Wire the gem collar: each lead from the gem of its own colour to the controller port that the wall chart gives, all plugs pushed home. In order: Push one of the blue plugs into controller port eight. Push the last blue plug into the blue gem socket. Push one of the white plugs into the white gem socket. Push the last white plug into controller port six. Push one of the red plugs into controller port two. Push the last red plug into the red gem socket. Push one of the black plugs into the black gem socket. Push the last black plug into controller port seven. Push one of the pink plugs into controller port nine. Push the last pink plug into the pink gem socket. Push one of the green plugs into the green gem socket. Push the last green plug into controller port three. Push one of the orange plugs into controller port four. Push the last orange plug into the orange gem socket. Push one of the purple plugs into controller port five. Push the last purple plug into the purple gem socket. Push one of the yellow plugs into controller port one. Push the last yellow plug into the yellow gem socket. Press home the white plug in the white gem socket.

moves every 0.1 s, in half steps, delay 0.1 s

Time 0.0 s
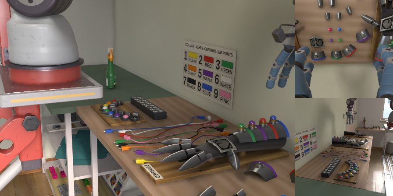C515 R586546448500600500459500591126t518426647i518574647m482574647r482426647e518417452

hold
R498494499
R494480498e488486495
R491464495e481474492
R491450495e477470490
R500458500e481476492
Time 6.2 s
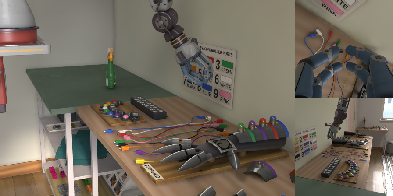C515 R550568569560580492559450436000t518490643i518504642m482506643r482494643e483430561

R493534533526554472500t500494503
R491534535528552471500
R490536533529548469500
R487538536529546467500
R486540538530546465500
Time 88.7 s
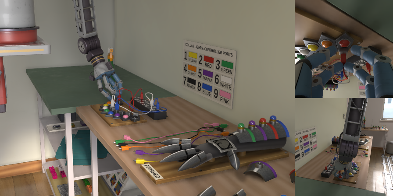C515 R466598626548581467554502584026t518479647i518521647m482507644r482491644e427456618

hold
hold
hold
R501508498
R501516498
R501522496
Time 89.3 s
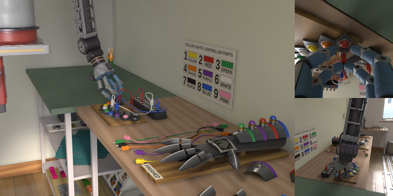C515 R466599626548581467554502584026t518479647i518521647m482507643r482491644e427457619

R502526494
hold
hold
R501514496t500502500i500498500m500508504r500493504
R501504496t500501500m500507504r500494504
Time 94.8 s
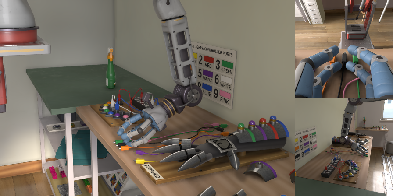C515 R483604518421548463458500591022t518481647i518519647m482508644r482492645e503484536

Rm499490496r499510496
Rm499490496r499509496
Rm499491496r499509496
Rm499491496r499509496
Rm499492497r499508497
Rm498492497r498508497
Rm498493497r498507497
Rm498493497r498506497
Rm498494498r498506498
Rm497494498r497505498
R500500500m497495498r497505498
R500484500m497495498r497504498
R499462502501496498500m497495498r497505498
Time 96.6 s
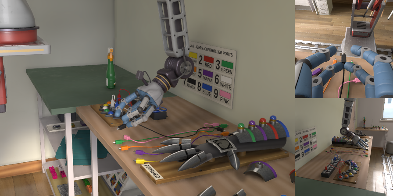C515 R483585520436563457443498582026t518479647i518521647m482508644r482491645e499454542

R497440516518476479500
R496446520520476480500
R497452521521476481500
R499458526521476481500
R501462527521476481500
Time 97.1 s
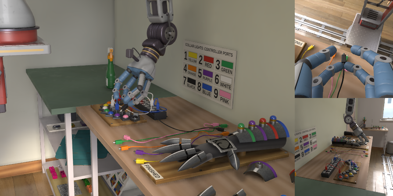C515 R483572525459581458425497566026t518479647i518521647m482508644r482491645e489428545

R500468531521476481500
R500474534524478481500
R500480537526478482500
R502484538524476484500
R503490542526476485500
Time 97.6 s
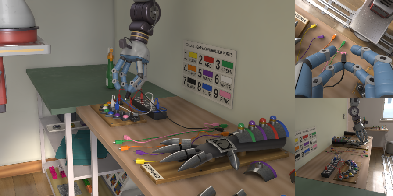C515 R484566534482594470412498548026t518479647i518521647m482508644r482491645e478414547

R504496545527478487500
R502502547529480485500
R504506548530480486500
R505510549532480488500
R507514551530480489500
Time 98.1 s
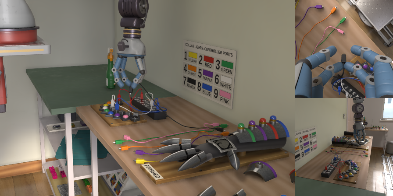C515 R486567548498600494405500530026t518479647i518521647m482508644r482491645e475410547

R504520554532482490500
R504524556533482492500
R504532556535484493500
R506538558535484493500
R507550556536486494500
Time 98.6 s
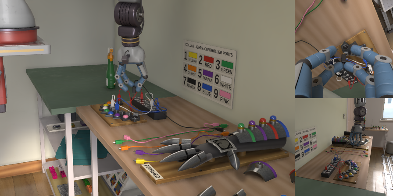C515 R487574563505597523401501515026t518479647i518521647m482508644r482491645e481418548

R507560556537488497500
R506568545533492499500
R504570535527494499500
R503558521517496499500
R502538513508498499500
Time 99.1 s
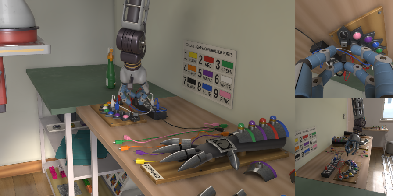C515 R489590575504588547400500508026t518479647i518521647m482508644r482491645e493439548

R502518504
hold
R500500500
hold
hold
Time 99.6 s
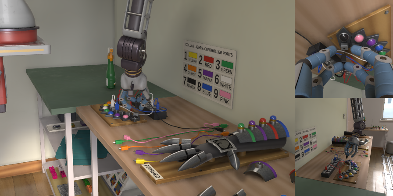C515 R489592576504587548400500507026t518479647i518521647m482508644r482491645e494442548

hold
R499502502486500501500
R498506506476500500500
R499508507482500500500
R499510502
R500510500499500502500
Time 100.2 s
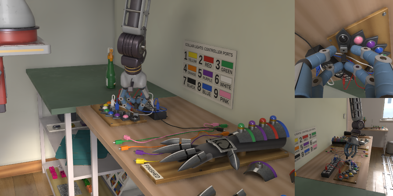C515 R489593576503592538400500507026t518479647i518521647m482508644r482491645e491440554

R500510500
R500510500
R498512499
R500514500
R499518502
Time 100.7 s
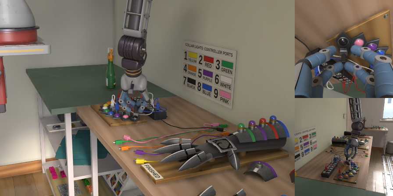C515 R488596576503592538400500507026t518479647i518521647m482508644r482492644e492443554

R499518502
R499518502
R499518502
hold
hold
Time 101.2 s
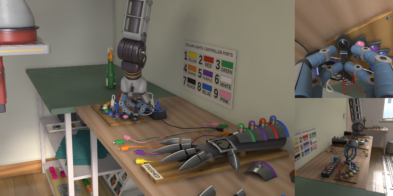C515 R488597576503592539400500507026t518479647i518521647m482508643r482491643e493445554

R499510502t500504500i500496500m500507503r500493503
R499504502t500503499i500497499m500504502r500496502
R499502502t500507498i500489497m500496500r500504500
R500496500t500505498i500492497m500494498r500506498
R501480493498504499500
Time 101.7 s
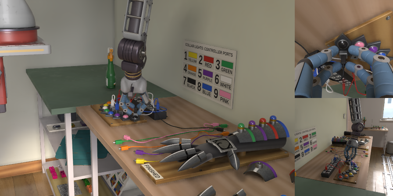C515 R488597576503592538400500507011t518486645i518513644m482509645r482489645e493444555

R500464487499512502500t500498501i500504502m500509502r500493502
R500454484502532507500t500497502m500512503r500491503
R502452486507550511500m500509503r500493503
R508456488508562512500m500503501r500498501
R516464490510566513500
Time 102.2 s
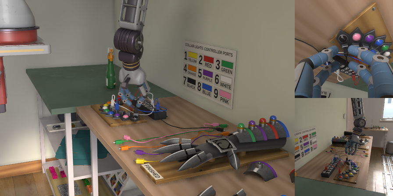C515 R489586573510592539408493539017t518483647i518516646m482517647r482483647e490434551

R524474494510566513500
R528482495511564512500m500499500
R528488498512564513500
R529492496514566512500
R531496500514564512500
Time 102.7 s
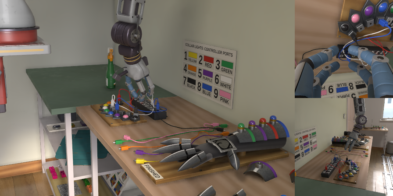C515 R497582571523589538448478582017t518483647i518516646m482517647r482483647e488430549

R531500500516564511500
R533500502518564510500
R531502500518564510500
R533502502521564510500
R536502501522564508500
